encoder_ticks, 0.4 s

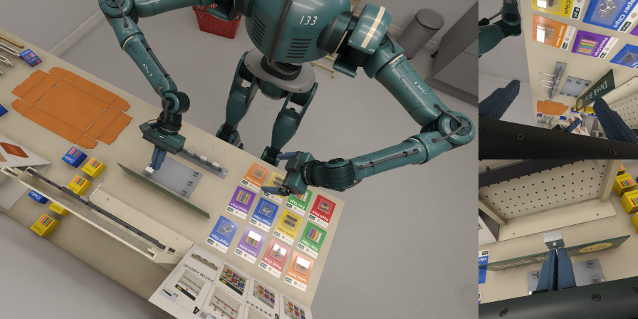R joints 87 42 -106 107 34 -62 -94, 573 -167 154, 71 -1 -71, 0 -100 1, 3. L joints 83 63 -92 109 116 -56 -56, 428 166 189, 1 -63 -77, 100 1 0, 110. Torso joints 436. Base. Camera 739 137 878, -39 -11 -91, -46 88 9
3035,2521,836,3260,2439,1345,975,3,2988,2770,998,3285,3364,1407,1415,110,436,0,0,2048

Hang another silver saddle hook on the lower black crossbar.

3076,2416,875,3012,2603,1430,800,0,2988,2770,998,3285,3365,1407,1414,110,436,0,0,2048
